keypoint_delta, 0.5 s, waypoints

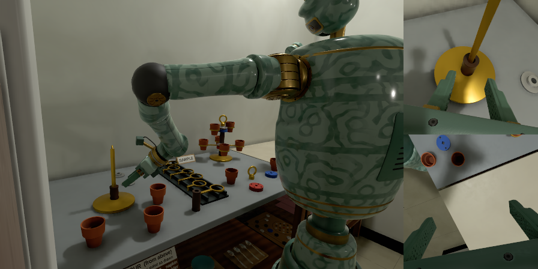R 466 -3 1201, 0 100 1, -50 -1 87, 110. L -239 316 727, -75 66 5, 4 -2 100, 44. Base. Camera 408, 1 20 98, 100 -4 0

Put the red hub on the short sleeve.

R500501501 L614482571496511426548510435
